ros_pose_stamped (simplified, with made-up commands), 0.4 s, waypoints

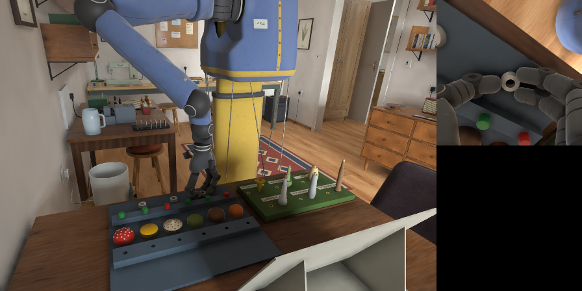R 499 -447 762, -1 1 -100, -50 86 2, 18, tips 0 -22 158, 15 18 160, -15 18 160. Base. Camera 1310 -721 1293, -86 35 -36, 37 93 3
pose: {position: {x: 0.4988, y: -0.4466, z: 0.7618}, orientation: {x: 0.261, y: -0.965, z: -0.008, w: 0.002}}
gripper: {position: 0.0175}
thumb: {thumb_x: 0.0000, thumb_y: -0.0218, thumb_z: 0.1580}
index: {index_x: 0.0152, index_y: 0.0183, index_z: 0.1597}
middle: {middle_x: -0.0152, middle_y: 0.0181, middle_z: 0.1598}
base: {forward: 0.0000, left: 0.0000, turn_left: 0.000}

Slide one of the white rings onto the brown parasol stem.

pose: {position: {x: 0.5079, y: -0.4213, z: 0.8038}, orientation: {x: 0.261, y: -0.965, z: -0.010, w: 0.003}}
gripper: {position: 0.0021}
thumb: {thumb_x: 0.0000, thumb_y: -0.0190, thumb_z: 0.1570}
index: {index_x: 0.0152, index_y: 0.0162, index_z: 0.1590}
middle: {middle_x: -0.0152, middle_y: 0.0161, middle_z: 0.1591}
base: {forward: 0.0000, left: -0.0002, turn_left: 0.000}
